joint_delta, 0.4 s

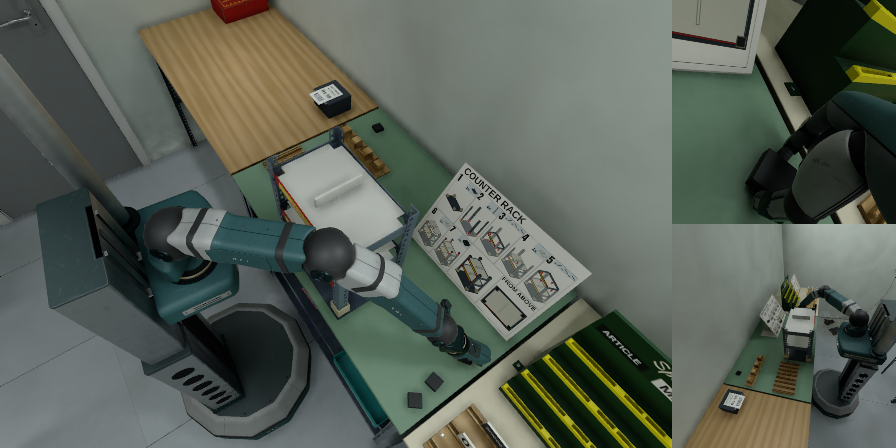R joints 42 74 65 4 8, 604 -464 835, 6 6 -100, 67 -75 0, 20, tips 15 22 124, 15 70 125, 7 44 70. Torso joints 739. Base. Camera 164 -531 1908, 25 48 -84, 88 -47 0

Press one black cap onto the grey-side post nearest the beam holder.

R500480516503502483t501512498i501488497m500500500 B500500500
